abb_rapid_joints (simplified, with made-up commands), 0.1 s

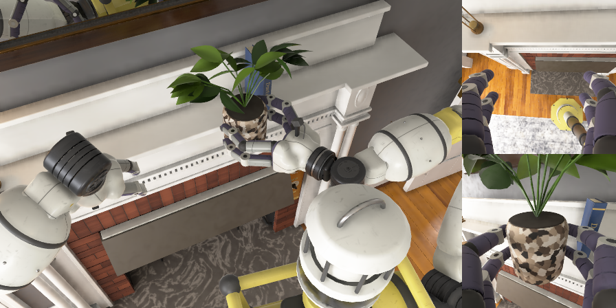R joints 133 32 -91 136 -136 66 9, 575 55 1418, 83 55 -10, 55 -84 0, 120, tips 29 -76 235, 29 70 234, -29 70 234, -29 -76 235. L joints 164 62 -103 114 -62 115 -29, 426 497 1427, 43 16 -89, 20 -98 -9, 202, tips 29 116 235, 29 -117 234, -29 -117 234, -29 117 234. Torso joints 581. Camera -189 274 2287, 60 -13 -79, -24 -97 -2
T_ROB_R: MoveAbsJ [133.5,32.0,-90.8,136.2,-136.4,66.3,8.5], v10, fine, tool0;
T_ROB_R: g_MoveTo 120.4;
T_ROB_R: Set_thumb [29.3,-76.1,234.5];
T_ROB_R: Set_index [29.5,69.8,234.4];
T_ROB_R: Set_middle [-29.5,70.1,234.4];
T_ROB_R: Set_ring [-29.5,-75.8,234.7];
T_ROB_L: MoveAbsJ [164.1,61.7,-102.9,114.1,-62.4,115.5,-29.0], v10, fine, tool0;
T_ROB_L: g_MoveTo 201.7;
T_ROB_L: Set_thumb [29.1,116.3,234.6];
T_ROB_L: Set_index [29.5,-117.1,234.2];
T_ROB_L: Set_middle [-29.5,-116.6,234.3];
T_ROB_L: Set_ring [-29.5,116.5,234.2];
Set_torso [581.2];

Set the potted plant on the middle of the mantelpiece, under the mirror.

T_ROB_R: MoveAbsJ [131.4,27.4,-91.5,132.3,-139.9,64.8,9.4], v300, fine, tool0;
T_ROB_R: g_MoveTo 105.5;
T_ROB_R: Set_thumb [29.5,-60.4,233.9];
T_ROB_R: Set_index [29.5,43.7,231.7];
T_ROB_R: Set_middle [-29.5,44.3,231.8];
T_ROB_R: Set_ring [-29.5,-48.2,232.9];
T_ROB_L: MoveAbsJ [164.1,61.8,-102.8,114.1,-62.3,115.3,-29.1], v10, fine, tool0;
T_ROB_L: Set_index [29.5,-117.0,234.2];
T_ROB_L: Set_middle [-29.5,-116.5,234.4];
T_ROB_L: Set_ring [-29.5,116.3,234.2];
